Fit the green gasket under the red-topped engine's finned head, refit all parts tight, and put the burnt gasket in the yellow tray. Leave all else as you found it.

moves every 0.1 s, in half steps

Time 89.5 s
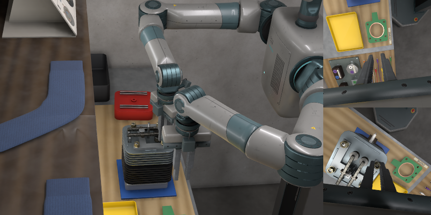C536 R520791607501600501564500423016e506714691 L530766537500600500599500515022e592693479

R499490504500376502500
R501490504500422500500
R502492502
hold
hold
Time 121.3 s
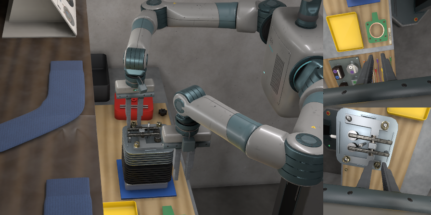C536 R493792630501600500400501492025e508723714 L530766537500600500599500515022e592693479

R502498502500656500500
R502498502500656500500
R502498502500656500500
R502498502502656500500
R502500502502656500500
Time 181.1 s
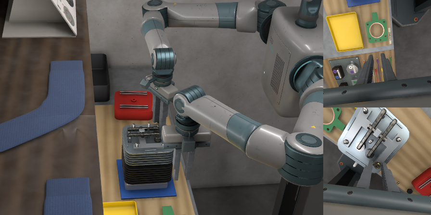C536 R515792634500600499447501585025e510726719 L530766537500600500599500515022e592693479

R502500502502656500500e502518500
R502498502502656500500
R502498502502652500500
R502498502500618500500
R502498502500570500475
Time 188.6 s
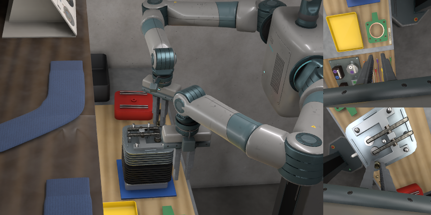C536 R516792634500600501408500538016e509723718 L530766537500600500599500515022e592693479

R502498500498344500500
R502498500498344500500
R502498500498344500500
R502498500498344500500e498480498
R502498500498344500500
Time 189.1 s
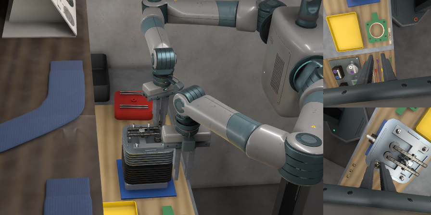C536 R515792634500600501420500440016e509721718 L530766537500600500599500515022e592693479

R502498500500344500500
R502498500500344500500
R502498500500344500500
R502498500500346500500
R502498500500346500500
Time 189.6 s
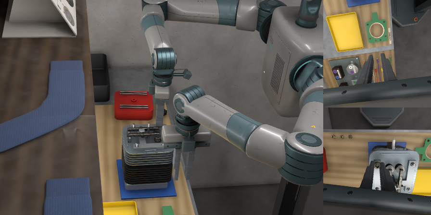C536 R515792634500600501511501401016e509718718 L530766537500600500599500515022e592693479

R502498500500344500500
R502498500500344500500
R502498500500344500500e498486498
R502498500500344500500
R502498500500372500500
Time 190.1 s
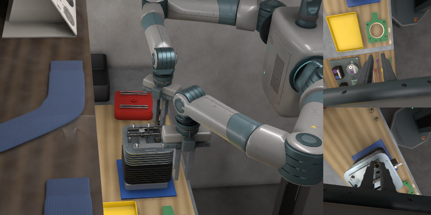C536 R515792634499600500591501459016e508715718 L530767537500600500599500515022e592693479

R502498500500418500500
hold
hold
hold
hold
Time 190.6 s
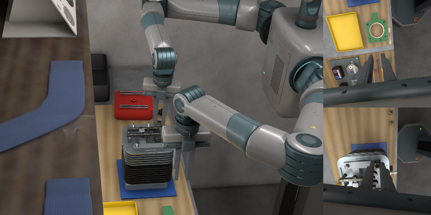C536 R515792634499600500600501494016e508714718 L530766537500600500599500515022e592694479

R502498502498508500510
R502498502498546500509
R502498502500592500500
R502498502500628500500
R502498502500646500500e500510498
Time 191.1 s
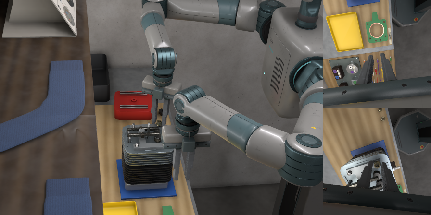C536 R515792634499600500591501459025e508716718 L530766537500600500599500515022e592694479

R502498502500652500500
R504498503500656500500
R504500503500656500500
R504500503500656500500e500510498
R502498502500656500500
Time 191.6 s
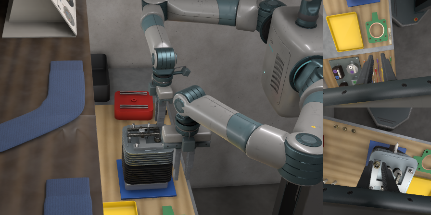C536 R515792634500600501512501401025e509718718 L530766537500600500599500515022e592693479

R502498502500656500500
R502498502500656500500
R504498503500656500500
R501498504500656500500
R501498504500656500500
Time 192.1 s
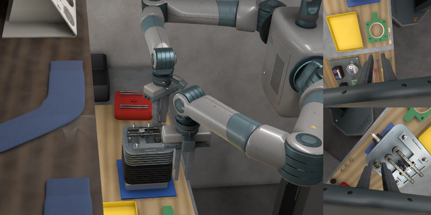C536 R515792634500600501421501439025e509720718 L530766537500600500599500515022e592693479

R502500502500656500500
R502500502500656500500e502514500
R502498502500654502500
R502498502500654502500
R504498503500656500500
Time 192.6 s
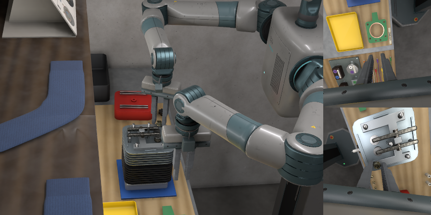C536 R515792634500600500407500537025e509723719 L530766537500600500599500515022e592693479

R504498503500656500500
R502498502500656500500
R502498502502656500500e502518500
R502500502500656500500
R502500502500656500500
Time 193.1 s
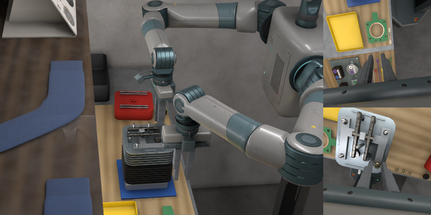C536 R515792634500600500485500599025e510727719 L530766537500600500599500515022e592693479

R502500502500652500500e502516498
R502498502502618500500
R502498502500570500475
R502498502500496500500
R504498503500428500500
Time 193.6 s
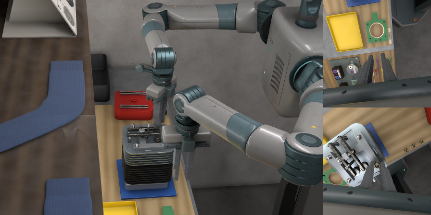C536 R515792634500600500551500586016e510729719 L530766537500600500599500515022e592693479

R502498500500378500500
R502498500500354500500
R502498500498344500500
R502496500498342500500e497480504
R502496500498342500500
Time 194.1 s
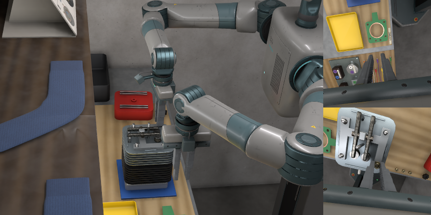C536 R515792634500600500475500597016e510726718 L530766537500600500599500515022e592693479

R502496502498342500500
R502496502498342500500
R502496502498342500500
R502496502498342500500e498480500
R502496502498342500500
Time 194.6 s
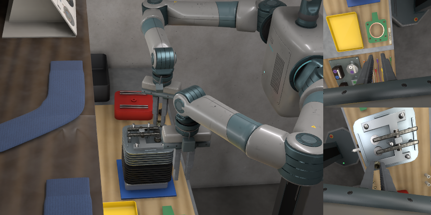C536 R515792634500600500401500516016e509723718 L530766537500600500599500515022e592693479

R502496502498342500500
R502496502500342500500
R502496502500340500500
R502496502500340500500
R502494502500340500500e498484500
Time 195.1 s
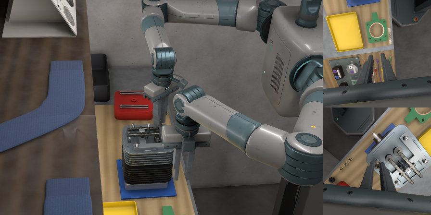C536 R516792634500600500430501429016e509720718 L530766537500600500599500515022e592693479

R502494502500342500500
R502494502498342500500
R502494502498342500500
R502494502498342500500e499480496
R502494500500342500500
